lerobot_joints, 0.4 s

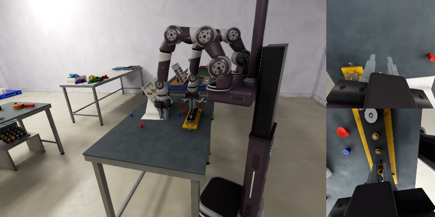R joints -34 28 47 95 1 10 103, 327 -10 106, 0 0 -100, -94 -34 0, 15. L joints 15 26 45 96 1 13 79, 376 275 122, 0 0 -100, 100 9 0, 27. Torso joints 866. Base. Camera -249 1032 569, 59 -72 -36, -79 -61 -7
{"right_j1.pos": -33.6, "right_j2.pos": 27.6, "right_j3.pos": 46.6, "right_j4.pos": 95.3, "right_j5.pos": 0.6, "right_j6.pos": 10.4, "right_j7.pos": 103.1, "right_grip.pos": 16, "left_j1.pos": 15.4, "left_j2.pos": 25.8, "left_j3.pos": 44.8, "left_j4.pos": 96.3, "left_j5.pos": 0.9, "left_j6.pos": 12.9, "left_j7.pos": 79.1, "left_grip.pos": 29, "t1.pos": 866.2, "forward.pos": 0.0, "left.pos": 0.0, "turn_left.pos": 0.0}

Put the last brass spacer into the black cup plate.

{"right_j1.pos": -33.8, "right_j2.pos": 28.0, "right_j3.pos": 46.8, "right_j4.pos": 95.2, "right_j5.pos": 0.7, "right_j6.pos": 9.9, "right_j7.pos": 103.0, "right_grip.pos": 0, "left_j1.pos": 15.4, "left_j2.pos": 25.7, "left_j3.pos": 44.9, "left_j4.pos": 96.3, "left_j5.pos": 0.9, "left_j6.pos": 12.9, "left_j7.pos": 79.1, "left_grip.pos": 29, "t1.pos": 866.2, "forward.pos": 0.0, "left.pos": 0.0, "turn_left.pos": 0.0}
